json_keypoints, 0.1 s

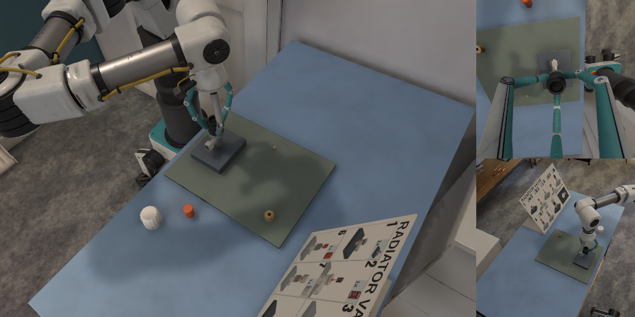R 409 -243 118, 0 0 -100, -79 61 0, 32, tips 0 -22 199, 22 9 199, -17 14 199. Base. Camera 817 -674 779, -37 46 -81, 82 57 -5
{"arm": {"points": [409.1, -242.6, 237.5, 430.0, -258.5, 117.5, 388.4, -226.6, 117.5], "thumb": [0.0, -21.9, 198.7], "index": [22.5, 9.3, 198.8], "middle": [-16.7, 13.8, 198.7]}, "base": [0.0, 0.0, 0.000]}

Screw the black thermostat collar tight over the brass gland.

{"arm": {"points": [408.7, -243.1, 237.4, 423.8, -254.2, 117.4, 393.7, -232.1, 117.4], "thumb": [0.0, 6.0, 188.7], "index": [-15.4, -3.6, 183.9], "middle": [11.2, -14.1, 183.8]}, "base": [-0.1, 0.1, 0.000]}
